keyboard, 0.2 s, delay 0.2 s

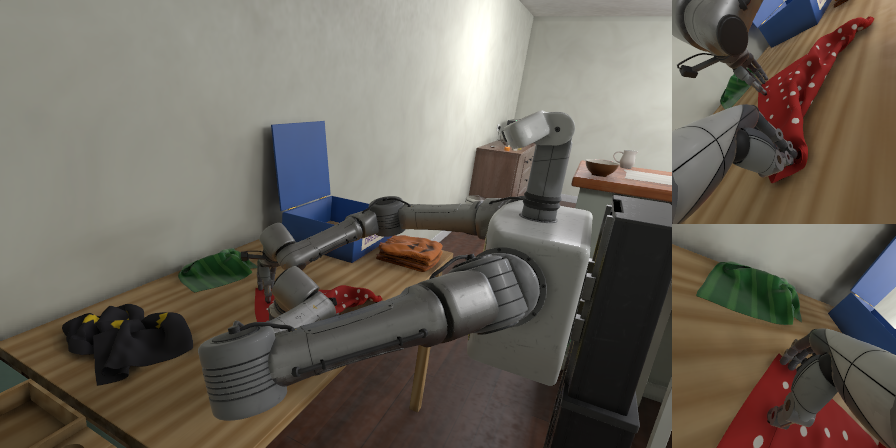R -171 626 1226, 1 100 -1, -26 1 97, 69, tips 12 8 134, 25 93 136, 6 93 135, -11 94 131. L -76 623 951, 0 100 0, 32 0 -95, 0, tips 19 -50 133, 28 -55 136, 5 -51 136, -11 -52 131. Base. Camera 1426, 2 31 95, 100 -7 0

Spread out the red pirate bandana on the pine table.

R> f1
